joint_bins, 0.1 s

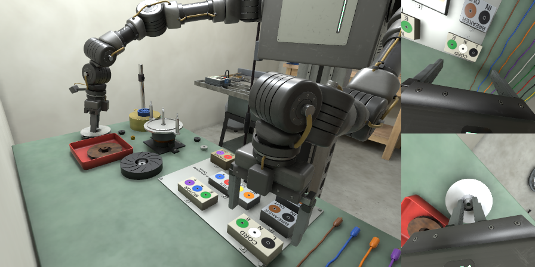R joints 81 46 -122 50 -50 10 -35, 590 -588 896, 13 -11 -98, -67 -74 0, 21. L joints 43 -9 0 66 -20 -110 24, 641 153 959, 0 0 -100, 0 100 0, 110. Torso joints 863. Base. Camera 956 278 1253, -69 -60 -40, -67 74 3

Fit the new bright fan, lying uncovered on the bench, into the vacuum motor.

139 135 130 147 120 120 129 1 128 128 128 128 128 128 128 255 128 128 128 128
